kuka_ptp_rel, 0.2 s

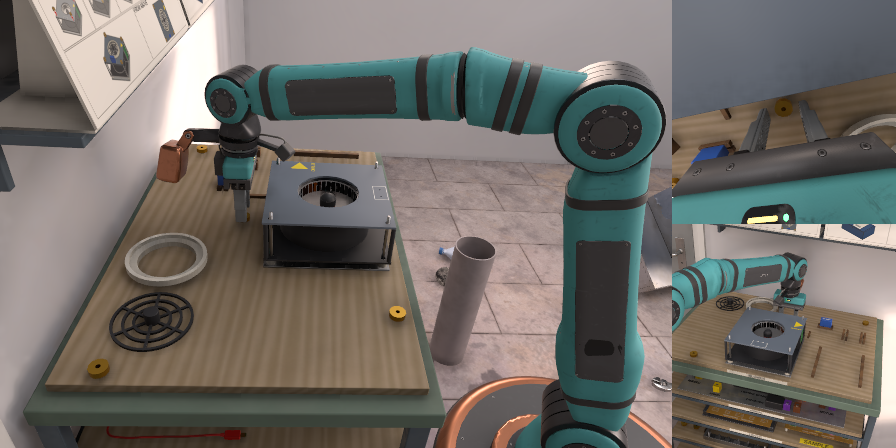R joints 16 11 92 0 77 -23, 738 -198 44, 0 0 -100, -12 99 0, 41. Camera 528 585 560, 3 -83 -56, -99 -8 7

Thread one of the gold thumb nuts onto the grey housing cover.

PTP_REL {A1 -0.01, A2 0.17, A3 0.63, A4 0.00, A5 -0.81, A6 0.00}
